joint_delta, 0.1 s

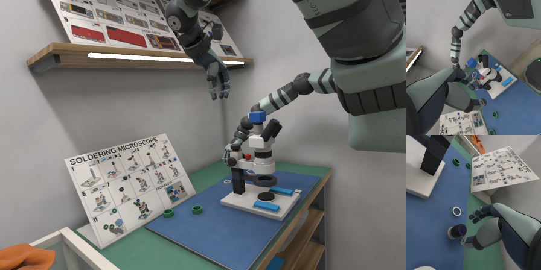R joints 95 27 48 59 16 -32 -93, 626 -178 88, 0 0 -100, 50 87 0, 42, tips 12 12 104, 20 66 106, 5 67 105, -8 34 56. L joints 170 45 25 110 23 -61 -89, 396 199 414, 0 -1 -100, -8 100 -1, 30, tips 12 -18 105, 20 -60 105, 5 -61 105, -9 -34 55. Torso joints 781. Base. Camera 41 677 420, 65 -74 -18, -76 -65 -11

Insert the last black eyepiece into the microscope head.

R495498500496497500500501t500500500i500500500m500500500r500500499 L500500500500500500500501t500500500i500500500m500500500r500500500 B500500500
